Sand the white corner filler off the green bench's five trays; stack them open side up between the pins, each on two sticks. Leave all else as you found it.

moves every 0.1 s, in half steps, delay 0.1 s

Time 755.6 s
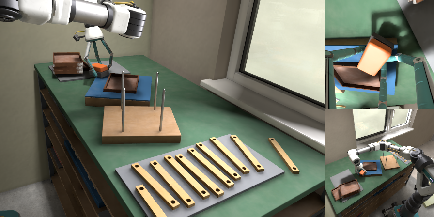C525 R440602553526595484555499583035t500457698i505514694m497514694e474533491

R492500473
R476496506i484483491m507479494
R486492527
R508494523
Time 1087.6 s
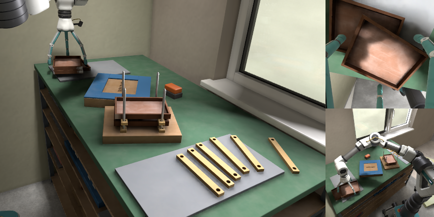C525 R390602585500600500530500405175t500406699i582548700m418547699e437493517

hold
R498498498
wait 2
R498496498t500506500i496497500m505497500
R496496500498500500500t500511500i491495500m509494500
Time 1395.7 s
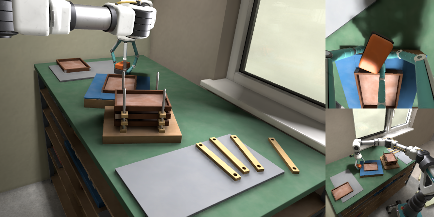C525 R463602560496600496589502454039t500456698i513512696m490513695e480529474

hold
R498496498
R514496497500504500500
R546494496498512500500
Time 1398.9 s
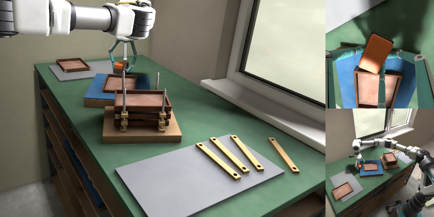C525 R462602561496600496593502464039t500456698i513512696m490513695e479529475

R487496515500458502500
R485498515500454502500
R485496515500452502500
R485496517500452502500
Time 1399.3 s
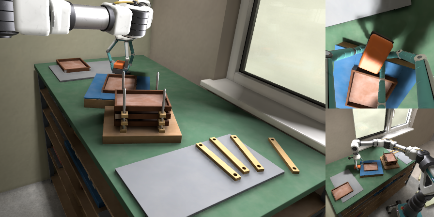C525 R460602563496600495599504487039t500456698i513512696m490513695e477529478

R485496517500452502500
R485496517502452502500
R485496517502452502500
R487496517502452502500
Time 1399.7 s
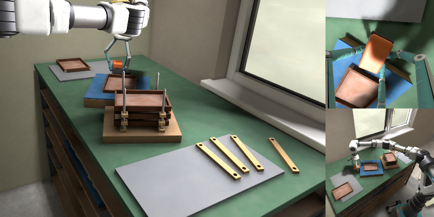C525 R458602566496600494599505514039t500456698i513512696m490513695e473529481

R485496517500454502500
R487496515500458502500
R489496511500466502500
R493496507500474502500
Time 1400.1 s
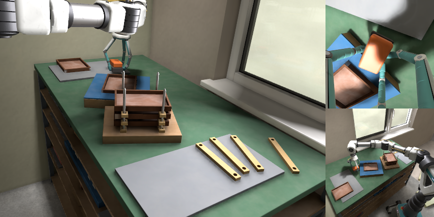C525 R456602570496600493592506539039t500456698i513512696m490513695e469529485

R494496503
hold
hold
hold
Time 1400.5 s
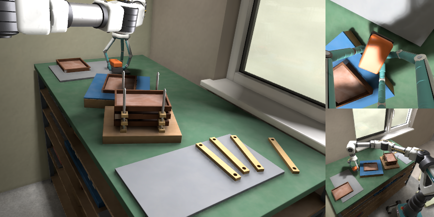C525 R456602571496600492588507547039t500456698i513512696m490513695e468529486

hold
hold
hold
R500496496
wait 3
R481496468496494500500
R466496439494492501500
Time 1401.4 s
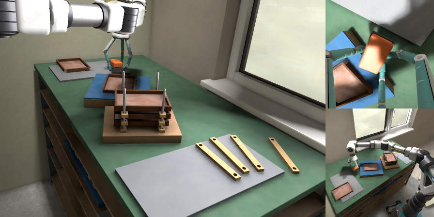C525 R456602570496600492588507547039t500456698i513512696m490513695e468529486

R465494423494492501500
R477494428
R514498453
R540502476
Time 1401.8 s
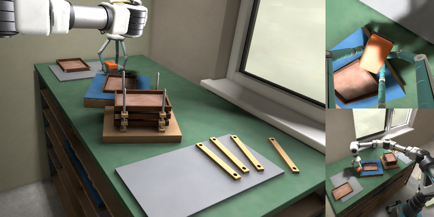C525 R452602559497599490586508550039t500456698i514512696m490513695e474529480

R526500504
R494496519
R470494507
R473494486e502496500
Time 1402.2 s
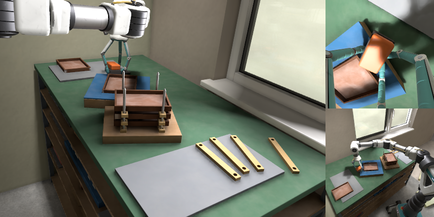C525 R454602560496599489586509550039t500456698i514512696m490513695e475530479

R508498475
R536500481
R521500506
R492498521
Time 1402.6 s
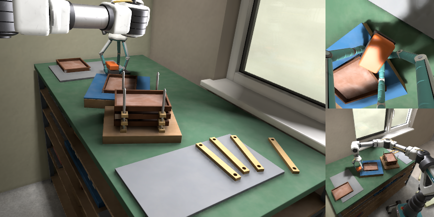C525 R455602558496599490586508550040t500456698i514512696m489512695e476529478

R469494509
R473492486
R508496473
R534500479
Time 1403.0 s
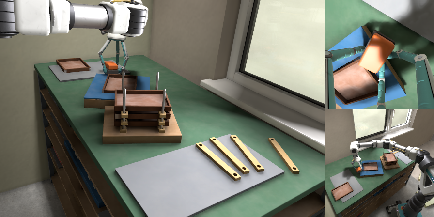C525 R452602559497599489586508550040t500456698i514512696m489512695e475529480

R521500506
R492498521
R469494509
R473492486
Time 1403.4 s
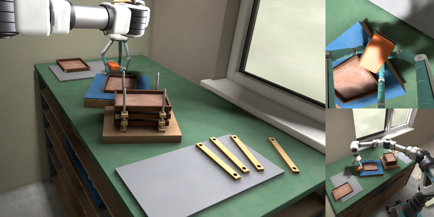C525 R454602560496599489586509550040t500456698i514512696m489512695e475529479

R508496475
R536500481
R521498508
R492498521
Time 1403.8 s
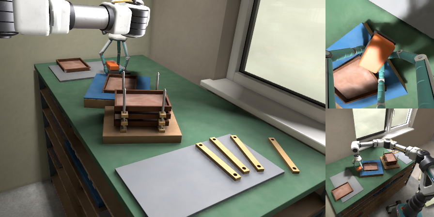C525 R455602558496599490586508550040t500456698i514512696m489512695e476529478

R469494509
R473492486
R508498473
R534500481
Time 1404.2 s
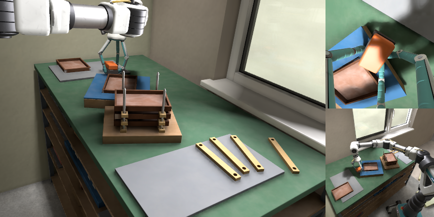C525 R452602559497599489586508550040t500456698i514512696m488512695e475529480

R519498508
R492498521i500477496m497479497
R469494509
R473492486
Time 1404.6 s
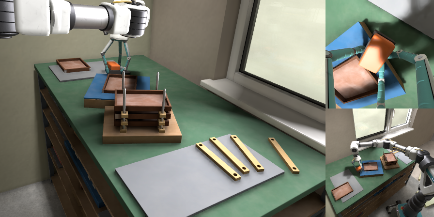C525 R454602560496599489586509550040t500456698i514512696m488512695e475529479

R508496473
R536500481
R521500508
R492498523
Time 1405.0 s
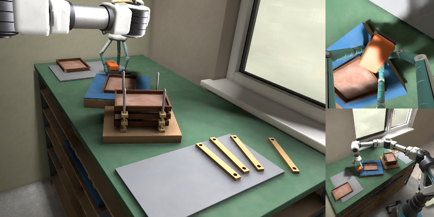C525 R455602558496599490586508550040t500456698i514512696m488512696e476529478

R467494509
R473492486
R508498473
R536500479
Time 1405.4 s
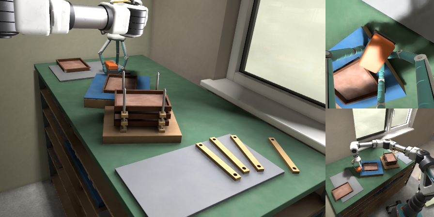C525 R452602559497599489586508550040t500456698i514512696m488512696e475529480

R519498506
R490498523
R469494509
R473492486
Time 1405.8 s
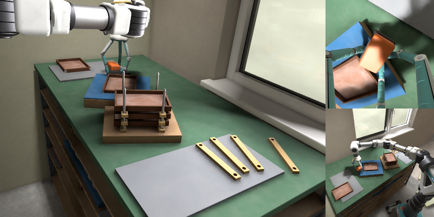C525 R454602560496599489586509550040t500456698i514512696m488512696e475529479

R508496473
R536500481
R521500508
R492498523
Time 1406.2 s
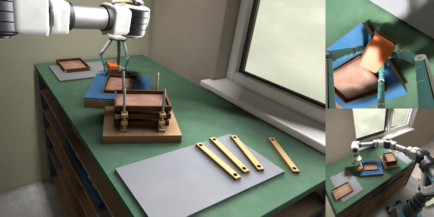C525 R455602558496599490586508550040t500456698i514512696m488512696e476529478

R467492509
R473492486m498479497
R508498473
R536500479
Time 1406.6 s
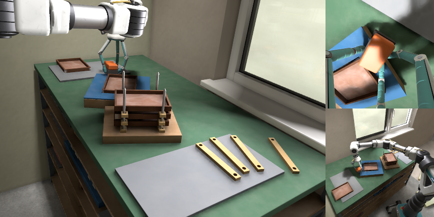C525 R452602559497599489586508550040t500456698i514512696m488512696e475529480

R521498506
R490498523
R467494509
R473492486
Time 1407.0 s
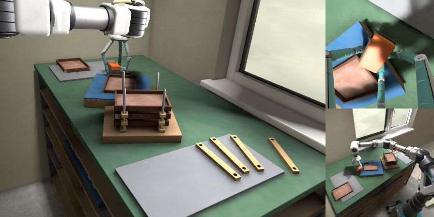C525 R454602560496599489586509550040t500456698i514512696m488512696e475530479

R508496473
R536500481
R521500508
R492498521
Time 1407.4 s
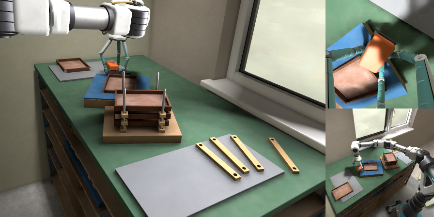C525 R455602558496599490586508550040t500456698i514512696m489512696e476529478

R467494509
R471492489
R504496476
R534500481
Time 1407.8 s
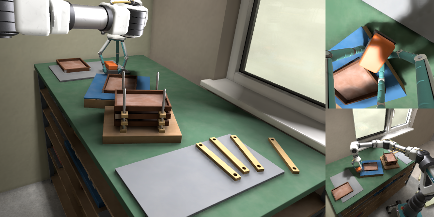C525 R452602559497599489586508550040t500456698i514512696m489512696e475530480

R535500511502502500500
R524502540502504498500
R506496564504506500500
R496494571506506499500
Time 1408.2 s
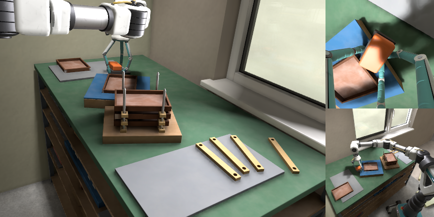C525 R457603562496599490587508549040t500456698i514512696m489512696e475530479

R495494551
R496494524
hold
hold
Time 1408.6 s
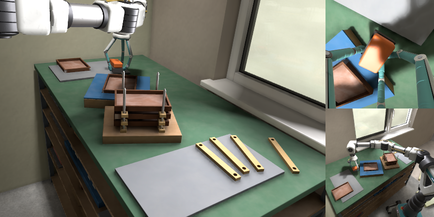C525 R457602570496600492588507547040t500456698i514512696m489512696e468529486

hold
hold
R481494468494488497500i500477496m499479496
R466492439487476493500
R461490425487476493500e526496476
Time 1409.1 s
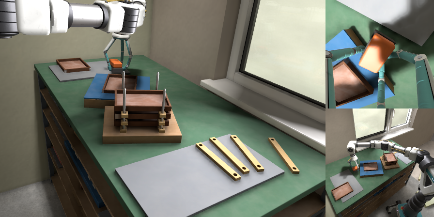C525 R456602568497600491586507550040t500456698i514512696m489512696e468529486

R476492430e532494471
R510498453
R538504476
R520502504
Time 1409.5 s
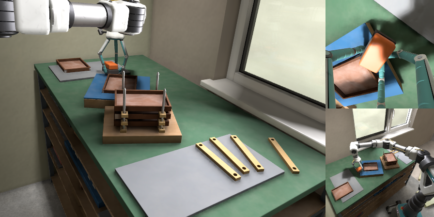C525 R453601559501599487582507557040t500456698i514513696m489512696e473528481

R492498519
R468492505
R473492486
R508498475
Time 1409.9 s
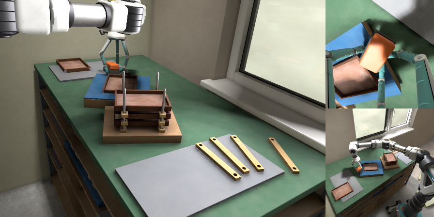C525 R453602560501599486582507557040t500456698i514512697m489512696e472528482

R536502481
R522502504
R492498519
R468492507
